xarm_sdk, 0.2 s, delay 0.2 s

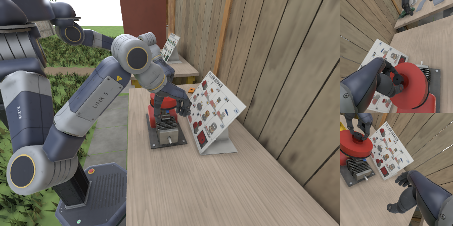R 467 -290 324, 0 0 -100, 91 42 0, 68, tips 15 5 124, 21 88 125, 4 88 125, -13 89 121, -28 91 109. L 505 9 279, 0 0 -100, -67 74 0, 18, tips 15 -23 124, 16 -68 125, 6 -45 63, -10 -41 57, -22 -41 51. Base. Camera 380 -688 606, 18 81 -56, 98 -21 1
right.set_servo_cartesian([466.5, -289.7, 324.1, -179.9, -0.1, 115.1])
right.set_gripper_position(600)
right.move_thumb(14.9, 5.3, 124.5)
right.move_index(20.9, 87.9, 125.3)
right.move_middle(4.0, 88.3, 125.1)
right.move_ring(-12.5, 89.0, 121.3)
right.move_little(-27.8, 90.7, 108.7)
left.set_servo_cartesian([504.8, 9.5, 278.9, -179.8, 0.0, -137.6])
left.set_gripper_position(160)
left.move_thumb(15.2, -23.3, 124.3)
left.move_index(15.6, -68.0, 125.3)
left.move_middle(6.4, -44.9, 63.2)
left.move_ring(-9.5, -40.9, 56.9)
left.move_little(-21.6, -40.6, 51.4)
base.move(0.0, 0.0, 0.0)

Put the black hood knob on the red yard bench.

right.set_servo_cartesian([466.5, -289.9, 324.1, -179.9, -0.1, 115.1])
right.move_thumb(14.9, 5.1, 124.2)
right.move_index(20.9, 87.5, 125.2)
right.move_middle(4.0, 88.2, 124.9)
right.move_ring(-12.6, 88.8, 121.3)
right.move_little(-27.8, 90.9, 109.1)
left.set_servo_cartesian([505.2, 9.5, 279.3, -180.0, -0.1, -100.2])
left.set_gripper_position(27)
left.move_thumb(17.0, -41.0, 120.1)
left.move_index(17.5, -52.2, 121.1)
left.move_middle(6.4, -45.1, 62.9)
left.move_ring(-10.5, -41.9, 55.9)
left.move_little(-21.6, -41.6, 50.4)
base.move(0.2, 0.0, 0.0)
